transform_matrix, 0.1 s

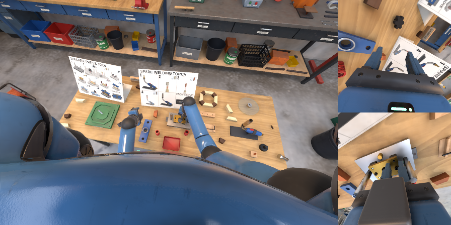R 476 -40 66, 0 0 -100, -19 -98 0, 22. L 422 283 136, 63 12 -77, 71 32 63, 65. Base. Camera 92 12 923, 43 7 -90, 17 -99 0
right matrix: 0.983 -0.186 0.003 0.476 -0.186 -0.983 0.000 -0.040 0.003 -0.001 -1.000 0.066; gripper: 0.022
left matrix: -0.320 0.709 0.628 0.422 0.941 0.315 0.123 0.283 -0.111 0.631 -0.768 0.136; gripper: 0.065
base: 0.000 0.000 0.000

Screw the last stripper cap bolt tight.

right matrix: 0.977 0.213 0.002 0.476 0.213 -0.977 0.001 -0.040 0.003 -0.001 -1.000 0.065; gripper: 0.024
left matrix: -0.318 0.708 0.630 0.421 0.942 0.313 0.122 0.282 -0.111 0.632 -0.767 0.137
base: 0.000 0.000 -0.001
